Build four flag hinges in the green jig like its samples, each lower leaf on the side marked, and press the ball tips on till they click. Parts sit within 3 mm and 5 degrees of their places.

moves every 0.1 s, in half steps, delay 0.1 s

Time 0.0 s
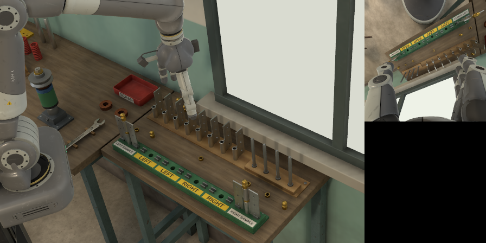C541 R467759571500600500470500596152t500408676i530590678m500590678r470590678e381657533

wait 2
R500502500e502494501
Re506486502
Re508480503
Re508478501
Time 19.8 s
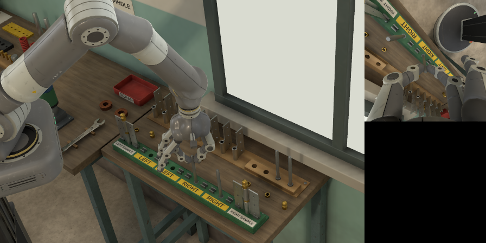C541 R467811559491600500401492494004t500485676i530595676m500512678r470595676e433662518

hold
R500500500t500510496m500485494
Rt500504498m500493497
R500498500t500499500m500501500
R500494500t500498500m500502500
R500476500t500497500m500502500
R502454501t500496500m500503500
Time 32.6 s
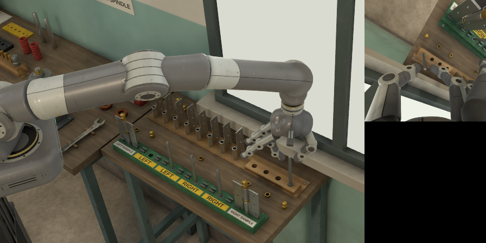C541 R537809550494600501402494521021t500477676i530624657m500521678r470623659e454704520

R499506502t500505500m500494499
R500504500t500505500m500494499
Rt500505500m500495500
Rt500501499m500498499
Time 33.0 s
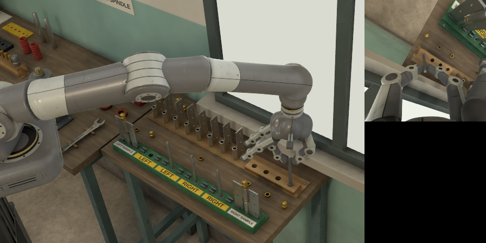C541 R537811550494600501402494521008t500482676i530624657m500514678r470624657e454705520

Rt500505498i500497503m500491496r500496503
Rt500509496i500494505m500485493r500493506
R500496500t500511495i500492506m500483492r500492506
R500476500i500492506r500492506
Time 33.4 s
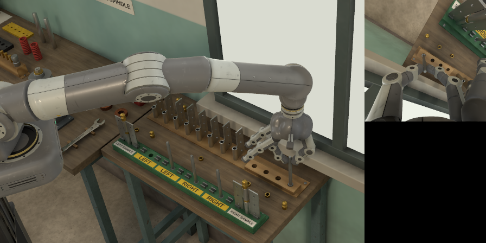C541 R537811550494600501402494521005t500484675i530620660m500512678r470620661e454705520

R496454501i500492506r500492506
R478434507t500510496i500492505r500492505
R458424517501498503500i500492505r500492505
R436430525i500492505r500492505
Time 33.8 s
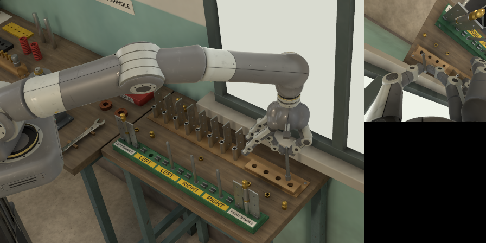C541 R534800552495600501402494521004t500484675i530610667m500512677r470610668e452697519

R421446532500496500500i500493504r500492505
R414458534500494500500i500493504r500492504
R409466536i500493504r500492504
R407474536501496504500i500494503r500493504
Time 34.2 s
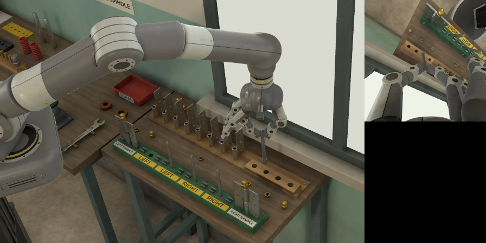C541 R516789559495600501402495517004t500484675i530602672m500512677r470600673e444678515

R407478536499494504500i500494503
R407482538499496502500e463450496
R406486539501496503500
R405490537501494503500
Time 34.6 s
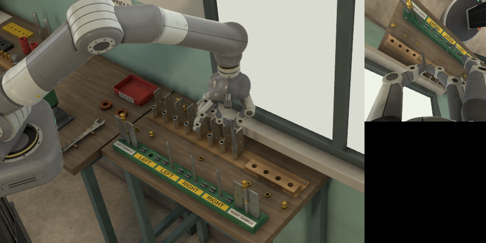C541 R495785567494600501401494514004t500484675i530596676m500512677r470595677e435664514

R405492537
R406496539501496503500
R406500539501494503500
R407504538499494502500
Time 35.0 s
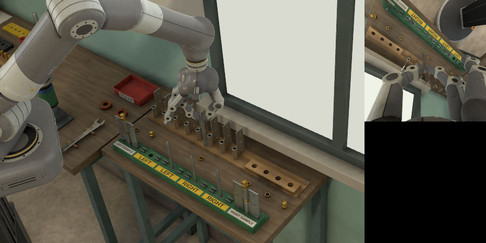C541 R474783576494600501401494511004t500484675i530595676m500512677r470595677e427655516

R407506538499496502500
R407510538501496503500
R405516535501496503500
R408524534499496502500
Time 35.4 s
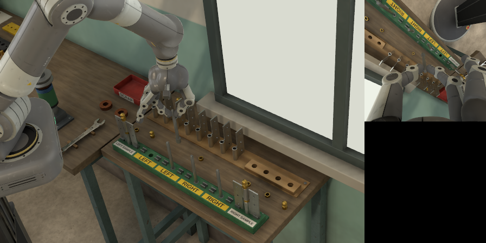C541 R453785584493600501400493507004t500484675i530595676m500512677r470595677e421649521

R412532535499494502500
R421542532
R434550526502498501500
R456554517502498501500
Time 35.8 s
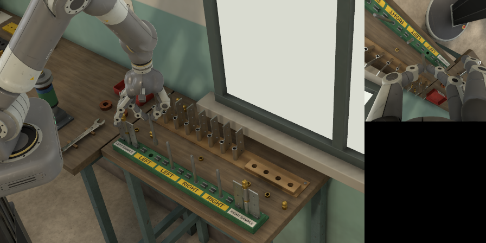C541 R434794591493600500400493504004t500484675i530595676m500512677r470595677e420648530

R478552509
R492538504
R498522499
R501510498
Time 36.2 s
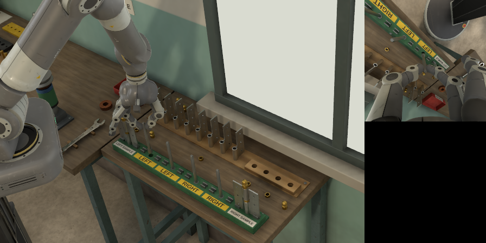C541 R430804593492600500400492503004t500484675i530595676m500512677r470595677e424653537

hold
R500498500
hold
hold
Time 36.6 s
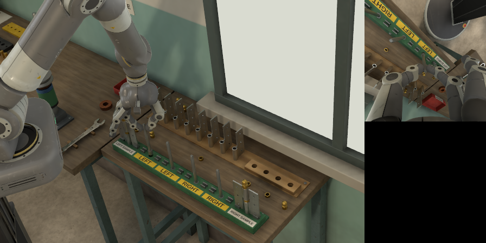C541 R430805593493600501400493503004t500484675i530595676m500512677r470595677e425654538

hold
hold
R500500500
R497502501
R497504501
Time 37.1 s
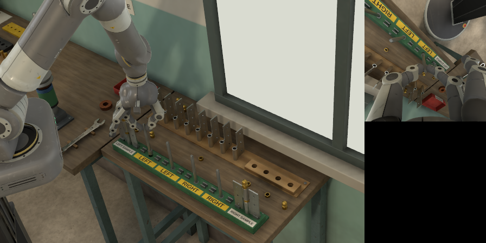C541 R430805593493600501400493503004t500484675i530595676m500512677r470595677e425654538

R498504499
R500506500
R500508500
R500510500
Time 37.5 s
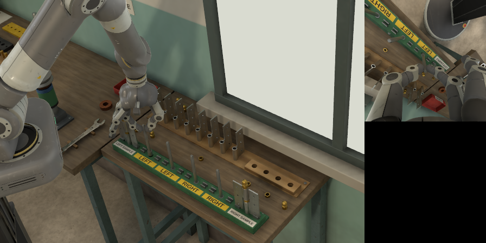C541 R429806593492600501400492503004t500484675i530595676m500512677r470595677e426655539

R500510500
R500510500
R500510500
R500510500
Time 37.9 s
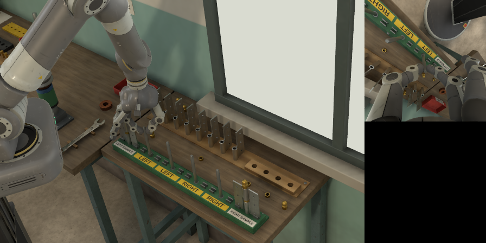C541 R429808593493600501400493503004t500484675i530595676m500512677r470595677e427656540

R500510500
R500510500
R500506500
hold
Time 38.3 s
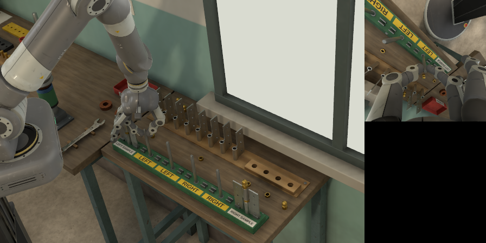C541 R429811593493600501400492503004t500484675i530595676m500512677r470595677e428658542

hold
Rt500507498m500489496
R498498499t500502499m500497499
Rt500499500m500501500
R500494500
R500476500t500499500m500501500
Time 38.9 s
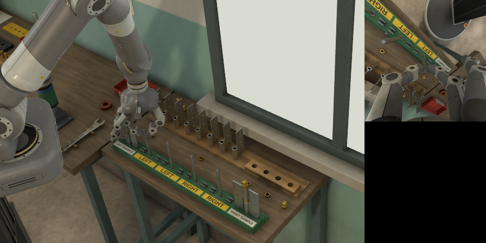C541 R429811593493600501400493503007t500483675i530595676m500513678r470595677e428657542

R501458503t500498500m500502500
R502444518500506500500t500497499m500502499
R503438539500514500500t500498500i500508496m500503500r500509496
R506450568500522500500i500519490m500503500r500517491
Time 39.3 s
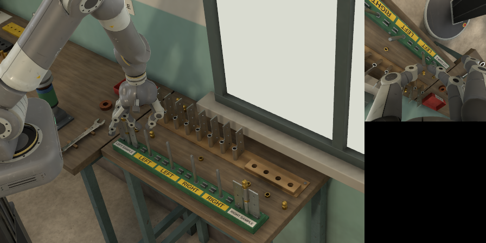C541 R429802595493600501400493505011t500481675i530595676m500515678r470595677e424653538

R508466587500530500500i500520488r500521487
R509482596499532502500i500518488r500517488
R508492598500532500500t500499500i500512491r500511492
R509500596500534500500i500508493r500509493
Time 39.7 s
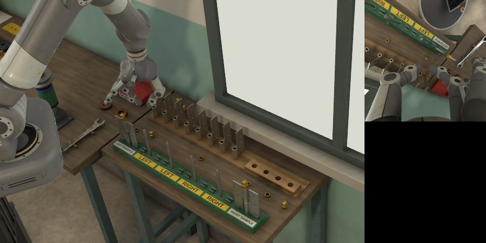C541 R431794613493600502404493526015t500480675i530616664m500518678r470615665e422653545

R509508596500534500500i500504496r500506495
R509518596501532498500i500502498
R508526594501532498500i500503497
R507536583501530498500i500503497r500501499
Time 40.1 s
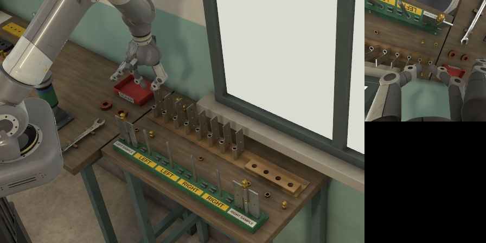C541 R433796634493600503414493550015t500479675i530620661m500518678r470624658e423660561

R507546570501526498500i500505496
R505550546503516499500
R503548522503506499500i500505496
R502534505503502499500i500504496r500502498
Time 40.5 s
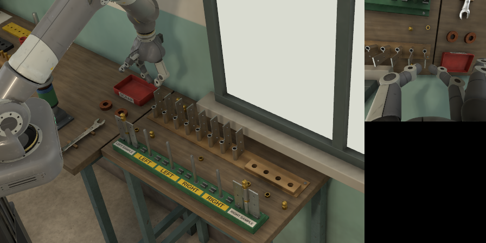C541 R434805650494600504425493566016t500479675i530622660m500518678r470623658e424671574

R500520500i500502498
R501510498
hold
hold
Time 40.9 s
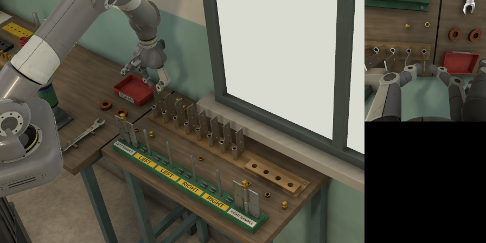C541 R434811651495600504426493566016t500479675i530625657m500518678r470623659e425675577

hold
hold
R500512500
R500522500
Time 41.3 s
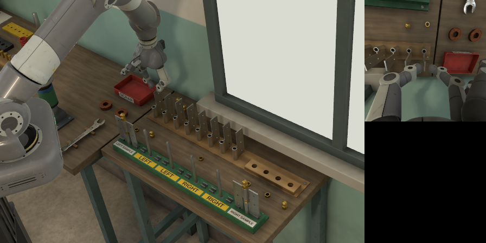C541 R434811651495600505426493566016t500479675i530625657m500518678r470623659e425675576

R502526501
R501522503t500503500m500496500r500502498
R499516502501500498500t500504500e504512506
R498510499m500496500
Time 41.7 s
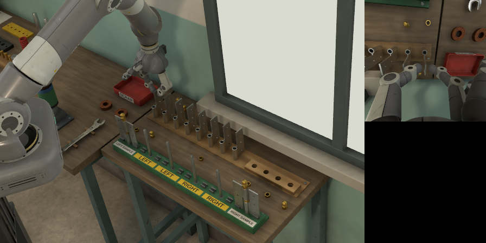C541 R435816651495600505426493567013t500480675i530625657m500516678r470622659e426678578

R499506497t500504500m500495500
R500504500t500504500
Rt500504500m500495500
R500500500t500504500m500495500
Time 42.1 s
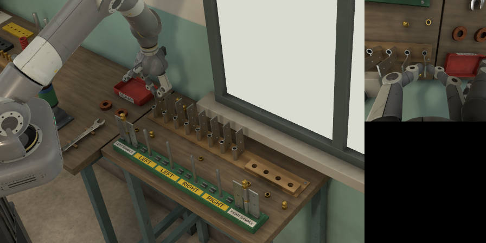C541 R435818651496600505426494567003t500485675i530625657m500511678r470622659e427679579

Rt500504500
Rt500503499i500499501m500494497r500502498
R500496500t500509496i500494505m500484492r500499501
R500478500t500516492i500493506m500474485r500495504
R501454498t500517491i500493506m500473485r500492506
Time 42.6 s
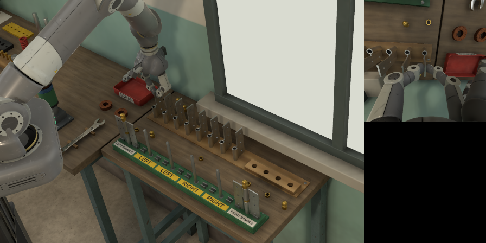C541 R435818651496600505426494566000t500487676i530623658m500509678r470621660e427679579

R499428496500490500500t500518491i500492506m500473485r500491506
R500408494499476502500t500517492i500492506r500492506
R498406487499458502500i500492506r500492505
R497412478499446502500i500492505r500492505
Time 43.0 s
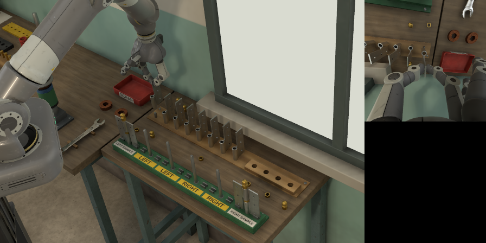C541 R434803651495600505420493560000t500488675i530614666m500508677r470612667e425670573

R494416468499442502500i500492505
R492420457499442502500r500494503
R488430443497442501500i500494503r500494503
R487442432497440501500
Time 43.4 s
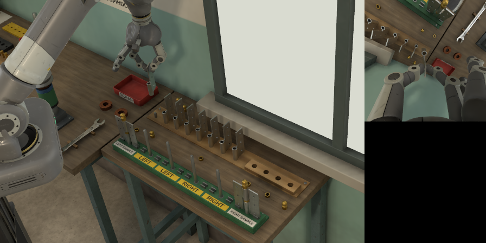C541 R433784644493600502402493520000t500488675i530605672m500508677r470603672e423660561

R486458423497440501500i500495502r500495502
R484472416497440503500i500495502r500495502
R484484412497440503500
R484494412499442502500i500496502
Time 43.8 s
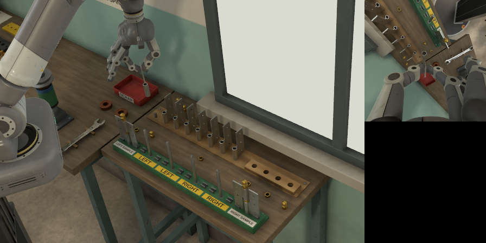C541 R430774627493600498404492474000t500488675i530598675m500508677r470597675e419651547

R484506416497446501500
R484512423497450501500
R486518432497460501500e497494459
R487522439497470501500e500498468
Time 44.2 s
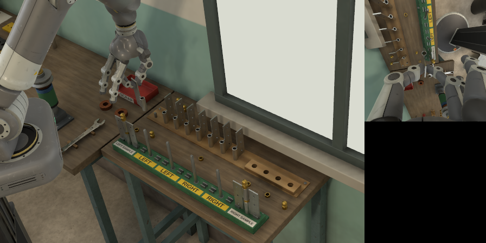C541 R426775608494600494423492437000t500488675i530595676m500508677r470595676e416646535

R492524457499484502500e500500483
R496522475499494502500
R498520489
R499518496
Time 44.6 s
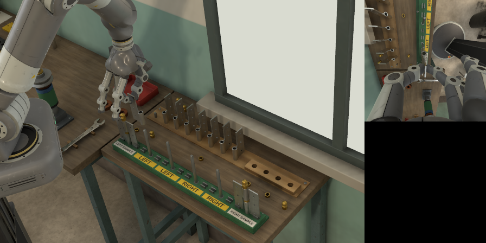C541 R424780598494600493434491426000t500488675i530594677m500508677r470595676e416646530

R500510500
hold
hold
hold
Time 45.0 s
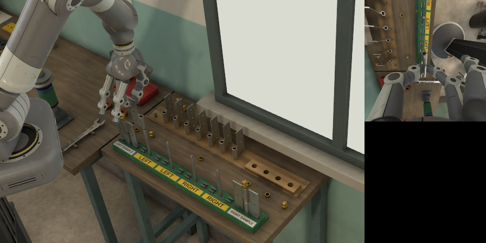C541 R424783598494600493434490426000t500488675i530594677m500508677r470595676e418647531

hold
R500502500498500499500
R500506500499500497500
R500508500499500497500
R501508498
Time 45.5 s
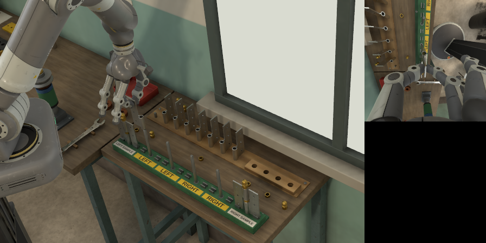C541 R424783598495600492434490426000t500488675i530594677m500508677r470595676e418647532

R500508500
R500508500
R500508500
R500508500
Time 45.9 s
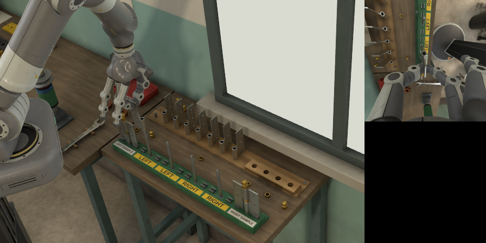C541 R424785598495600491433490426000t500488675i530594677m500508677r470595676e419648533

R500506500
hold
hold
hold
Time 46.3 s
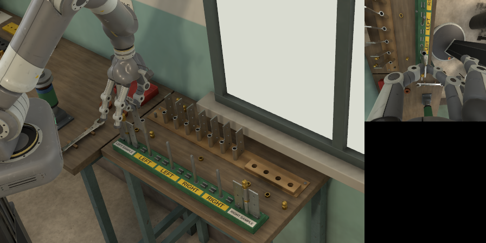C541 R425787598495600491434490426000t500488675i530594677m500508677r470595676e420649534

R500522500
R500546500
R500560500
R500566500
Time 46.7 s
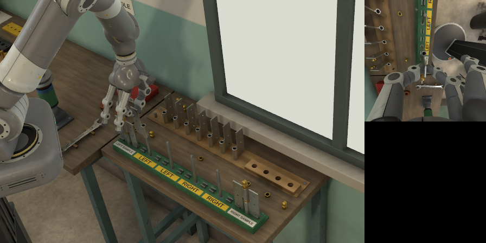C541 R425794598495599491433490426000t500488675i530594677m500508677r470595676e423652536

R498566499
R500560500
R500544500
R501530498
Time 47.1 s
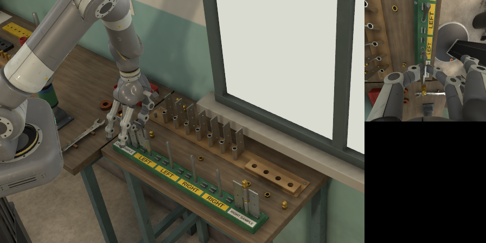C541 R425808598495599491434490426000t500488675i530594677m500508677r470595676e430660543

R501520498
R498516499t500513494m500479490
R500510500t500504498m500493497
R500504500t500499500m500501500
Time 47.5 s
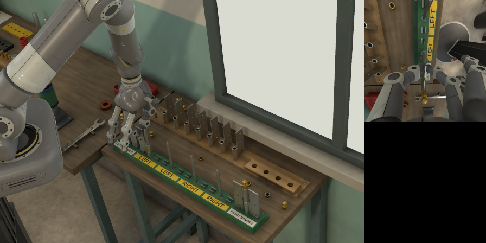C541 R424813598495599491433490426000t500488675i530594677m500509678r470595676e432664546

Rt500498500m500502500
Rt500497500m500503500
Rt500496500m500503500
Rt500493500i500515492m500507500r500514493
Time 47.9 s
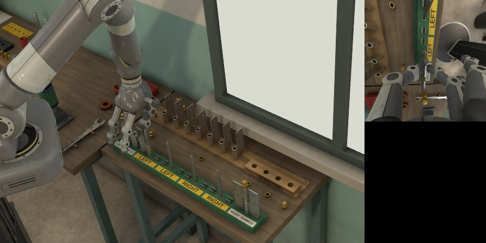C541 R424813598495600491434490426003t500485675i530594677m500512678r470595676e432664546

Rt500495500i500519489r500517491
Rt500497501i500519488r500517490
R500496500i500516489r500515489
R500476500i500511492r500513490
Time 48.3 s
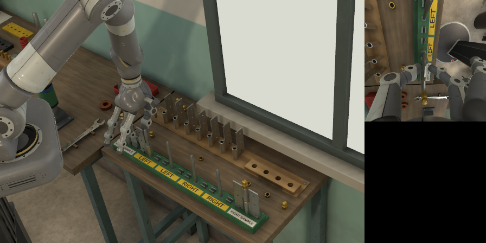C541 R424813598495600491434490426015t500480676i530613666m500518678r470612667e432664546

R502456501500504500500i500508494r500510492
R511442512500518500500i500504496
R521438524502534501500
R530450536502548501500i500501499
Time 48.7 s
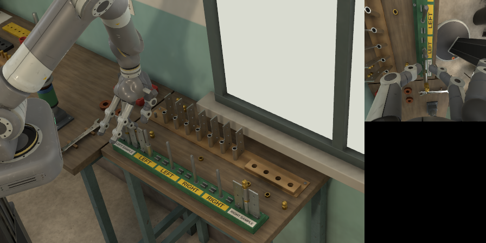C541 R426803600495600492427491433015t500480676i530623659m500518678r470624658e429659543

R537466545500558500500i500503497
R540478550500560500500i500503497
R542486550502560501500i500505496
R542494550503558499500
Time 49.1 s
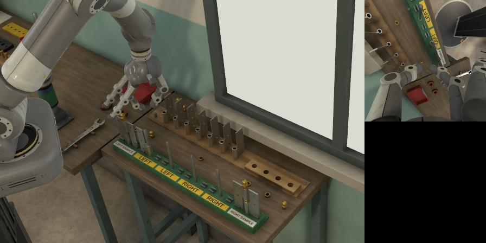C541 R434795610492600496405491471015t500480676i530620661m500518678r470624657e427657543

R542500550501558498500i500505496
R541504552501560498500
R542510550501560498500e511522529
R541516548501558496500e512526532
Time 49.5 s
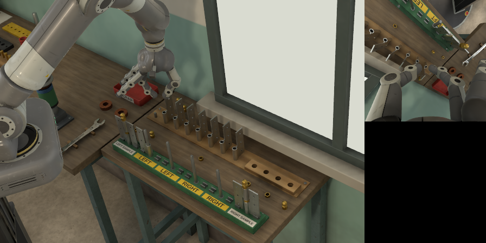C541 R444796621492600500402492517015t500480676i530624657m500518678r470624657e429661549

R537522545501556496500e509526535
R531528540501552498500e507526536
R527534533501544498500
R520542522501532498500
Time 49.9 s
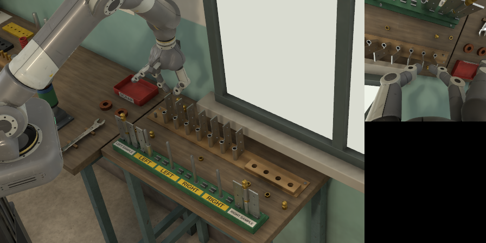C541 R451801631494600503418493556015t500480676i530625657m500518678r470624657e431667557

R513546513503520499500
R504538506503510499500
R502522501
R498510499
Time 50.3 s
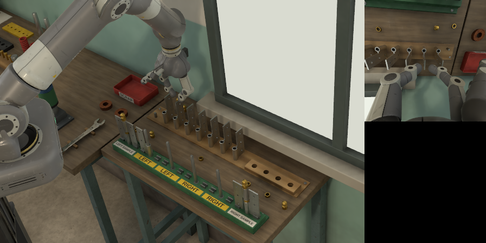C541 R454810634494600504426493567015t500480676i530625657m500518678r470624657e433673562

hold
hold
hold
R500510500
R500522500
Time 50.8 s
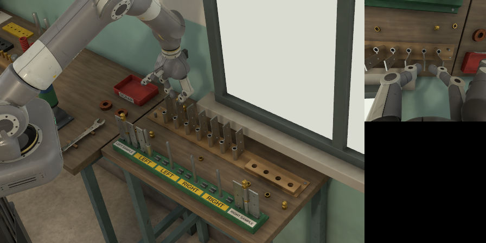C541 R454811634495600504426493567015t500480676i530625657m500518678r470624657e434674563

R500526500501498498500
R500524500t500505500m500496500
R498518499m500495500
R500510500t500505500
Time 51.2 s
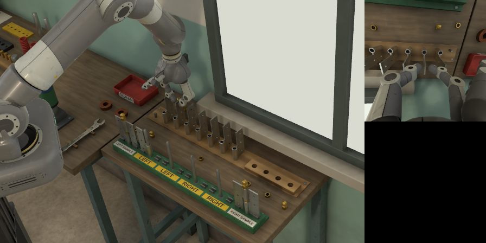C541 R454816634495600505425494566014t500480676i530625657m500518678r470624657e435677565

R500506500t500506500m500495500
R498504499t500505500m500495500
R498502499t500505500m500495500
Rt500501500m500499500
